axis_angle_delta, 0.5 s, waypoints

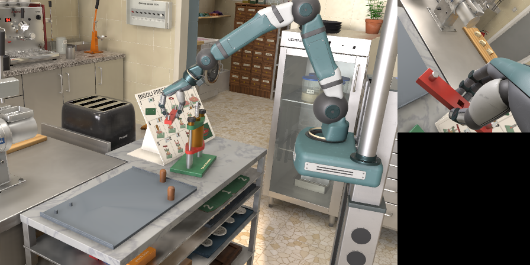R 601 91 234, 1 -1 -100, 99 16 0, 20, tips 15 29 124, 23 65 125, 6 65 125. Base. Camera 110 1444 670, 26 -91 -33, -95 -29 6

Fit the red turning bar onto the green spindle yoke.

position: -4.8 -8.3 7.0; rotation: -0.11 0.04 -0.99 7.8; gripper: 0.6; thumb: 0.2 2.4 -0.9; index: -0.1 -1.2 -0.4; middle: 0.0 -1.3 -0.5
base: 0.0 0.0 0.0
